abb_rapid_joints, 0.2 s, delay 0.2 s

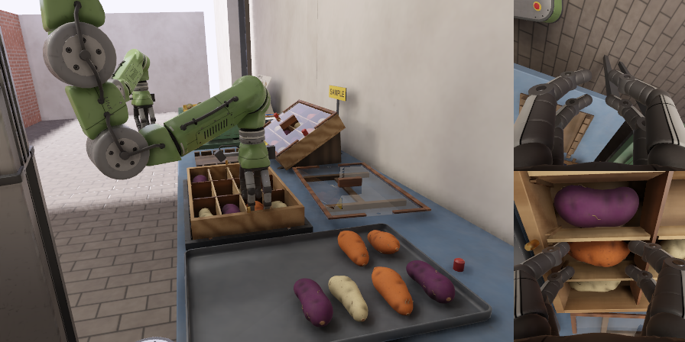R joints -7 -4 4 110 125 142 57, 403 -157 60, 0 0 -100, 26 97 0, 71, tips 18 -44 146, 18 43 147, -18 43 147, -18 -43 147. L joints 60 -11 49 76 117 151 -27, 276 540 142, 0 0 -100, -12 99 0, 19, tips 19 17 146, 18 -17 146, -18 -17 146, -18 16 147. Torso joints 789. Base. Camera 54 -891 398, 42 86 -31, 89 -45 -4
T_ROB_R: MoveAbsJ [-7.2,-3.9,3.9,109.9,124.9,141.5,56.9], vmax, fine, tool0;
T_ROB_R: g_MoveTo 70.9;
T_ROB_R: Set_thumb [18.4,-43.6,146.5];
T_ROB_R: Set_index [18.4,43.3,146.7];
T_ROB_R: Set_middle [-18.4,42.9,146.8];
T_ROB_R: Set_ring [-18.4,-42.8,146.7];
T_ROB_L: MoveAbsJ [60.4,-11.0,49.2,75.8,117.3,151.4,-26.6], vmax, fine, tool0;
T_ROB_L: g_MoveTo 18.5;
T_ROB_L: Set_thumb [18.6,17.3,146.5];
T_ROB_L: Set_index [18.4,-17.2,146.4];
T_ROB_L: Set_middle [-18.4,-16.8,146.3];
T_ROB_L: Set_ring [-18.4,16.4,146.6];
Set_torso [788.9];
Set_base [0.0,0.0,0.0];

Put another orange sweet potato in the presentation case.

T_ROB_R: MoveAbsJ [-1.5,-5.3,12.5,109.5,113.1,157.0,38.9], vmax, fine, tool0;
T_ROB_R: g_MoveTo 89.8;
T_ROB_R: Set_thumb [18.4,-53.0,146.5];
T_ROB_R: Set_index [18.4,52.6,146.7];
T_ROB_R: Set_middle [-18.4,53.3,146.8];
T_ROB_R: Set_ring [-18.4,-53.4,146.7];
T_ROB_L: MoveAbsJ [60.4,-11.0,49.3,75.8,117.2,151.4,-26.6], vmax, fine, tool0;
T_ROB_L: Set_thumb [18.6,17.4,146.5];
T_ROB_L: Set_index [18.4,-17.3,146.4];
T_ROB_L: Set_middle [-18.4,-16.8,146.4];
T_ROB_L: Set_ring [-18.4,16.7,146.7];
Set_base [0.0,0.1,0.0];
